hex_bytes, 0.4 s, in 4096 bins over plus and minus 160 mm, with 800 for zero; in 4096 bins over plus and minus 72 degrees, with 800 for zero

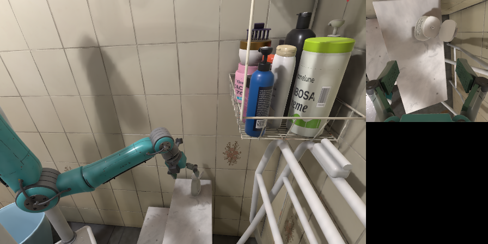R -22 596 598, 33 93 18, 93 -29 -21, 90. Camera 1259, -3 49 87, 100 6 0

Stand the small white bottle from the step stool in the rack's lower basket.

8807FA8117C2792329600
